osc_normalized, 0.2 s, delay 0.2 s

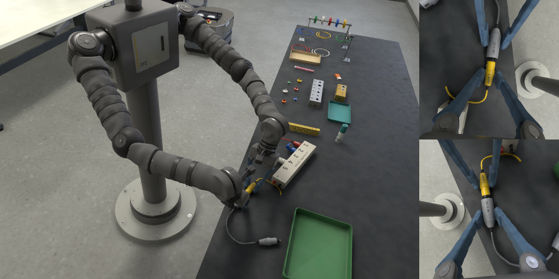R 670 -129 19, -3 49 -87, 100 5 -1, 27. L 666 -39 20, 2 -35 -93, -100 -5 0, 22. Camera 954 -698 872, -45 59 -67, 77 64 5

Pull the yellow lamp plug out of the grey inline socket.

[0.000, 0.000, 0.000, 0.000, 0.000, 0.000, 0.98, -0.003, 0.007, -0.003, 0.000, 0.000, 0.000, 1.00]
